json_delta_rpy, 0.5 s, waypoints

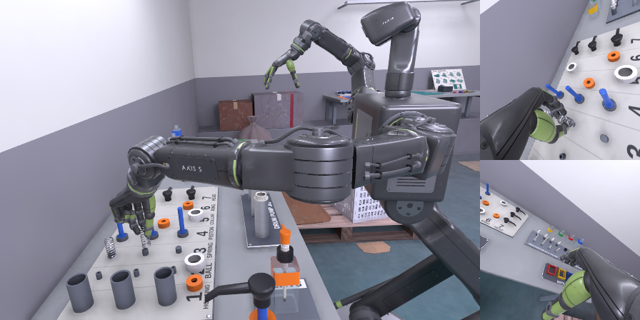R 329 -344 334, 0 0 -100, 100 0 0, 96, tips 15 -12 123, 21 106 124, 4 106 125, -13 107 122, -28 104 102. L 633 297 67, -1 1 -100, -86 52 1, 14, tips 15 -32 124, 24 -61 126, 6 -61 125, -10 -40 63, -21 -39 57. Base. Camera 313 822 413, 16 -94 -31, -99 -15 -4

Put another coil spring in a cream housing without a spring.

{"right": {"position": {"x": -0.7, "y": -0.2, "z": 0.1}, "rotation": {"roll": 0.0, "pitch": -0.1, "yaw": 0.0}}, "left": {"position": {"x": -73.1, "y": -61.6, "z": 55.0}, "rotation": {"roll": 0.1, "pitch": 0.0, "yaw": 0.0}, "grip": 0.00, "thumb": {"thumb_x": 0.6, "thumb_y": -4.8, "thumb_z": -1.1}, "index": {"index_x": -0.6, "index_y": 3.8, "index_z": -1.2}, "middle": {"middle_x": 0.1, "middle_y": 2.1, "middle_z": -0.8}, "ring": {"ring_x": -0.1, "ring_y": -0.5, "ring_z": -1.5}, "little": {"little_x": 0.1, "little_y": -1.0, "little_z": -1.6}}, "base": {"forward": -0.3, "left": 0.3, "turn_left": 0.0}}
